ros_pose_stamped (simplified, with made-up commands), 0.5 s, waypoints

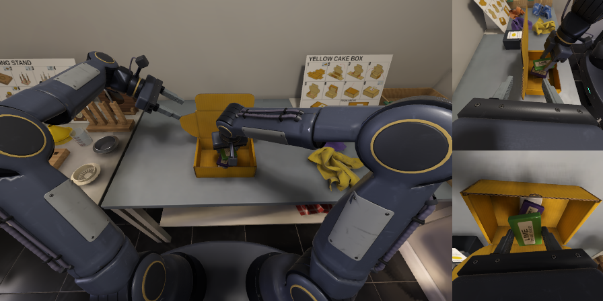R 466 -4 103, 37 6 -93, -16 99 0, 58. L 526 163 245, 8 -79 -61, -99 -1 -12, 62. Base. Head 0 50. Camera 49 1 592, 64 0 -77, 0 -100 0
right_pose: {position: {x: 0.4663, y: -0.0040, z: 0.1028}, orientation: {x: -0.079, y: 0.979, z: 0.013, w: 0.189}}
right_gripper: {position: 0.0584}
left_pose: {position: {x: 0.5264, y: 0.1627, z: 0.2450}, orientation: {x: 0.618, y: -0.651, z: 0.350, w: 0.270}}
left_gripper: {position: 0.0618}
base: {forward: 0.0000, left: 0.0000, turn_left: 0.000}
head: {pan: 0.001, tilt: 0.874}

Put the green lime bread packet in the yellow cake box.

right_pose: {position: {x: 0.4742, y: 0.0056, z: 0.0485}, orientation: {x: -0.080, y: 0.978, z: 0.015, w: 0.190}}
right_gripper: {position: 0.0559}
left_pose: {position: {x: 0.5265, y: 0.1626, z: 0.2450}, orientation: {x: 0.618, y: -0.651, z: 0.349, w: 0.270}}
base: {forward: 0.0000, left: 0.0001, turn_left: 0.000}
